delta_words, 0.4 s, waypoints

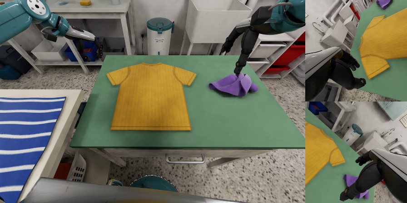R 245 216 321, 0 100 0, 4 0 100, 94, tips 15 -8 124, 21 101 125, 4 102 125. L -272 319 485, 0 100 -1, -78 -1 -63, 36, tips 15 -22 124, 21 -72 126, 4 -72 125. Base. Head 6 54. Camera 1277, 0 81 58, 100 0 0

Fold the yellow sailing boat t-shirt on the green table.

R left 70 down 28 near 21 ccw 14 close 36t500519500i500481500m500480500 L right 6 down 11 away 4 cw 2 open 1t500500500i500500500m500500500 B500500500
